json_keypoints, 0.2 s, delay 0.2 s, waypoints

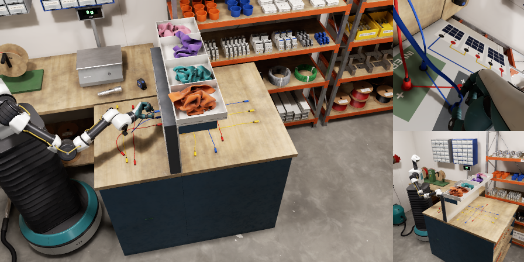R 678 -419 207, 86 -46 -21, 47 88 0, 9, tips 17 30 106, 18 64 108, 6 43 74, -10 40 66, -21 39 59. Base. Camera -52 -1787 1691, 41 54 -73, 78 -62 -3
{"arm": {"points": [574.6, -363.7, 232.6, 671.3, -431.7, 207.3, 684.8, -406.5, 207.2], "thumb": [17.4, 30.1, 106.4], "index": [17.6, 64.1, 108.1], "middle": [6.5, 43.2, 73.9], "ring": [-9.8, 40.0, 65.9], "little": [-21.0, 38.9, 59.4]}, "base": [0.0, 0.0, 0.000]}

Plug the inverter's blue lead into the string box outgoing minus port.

{"arm": {"points": [575.0, -364.6, 232.0, 673.7, -428.8, 206.7, 683.2, -411.0, 206.7], "thumb": [17.4, 34.3, 106.3], "index": [18.4, 55.4, 108.2], "middle": [6.4, 43.3, 74.2], "ring": [-9.9, 40.6, 65.5], "little": [-21.5, 38.7, 58.6]}, "base": [-0.1, 0.1, 0.000]}
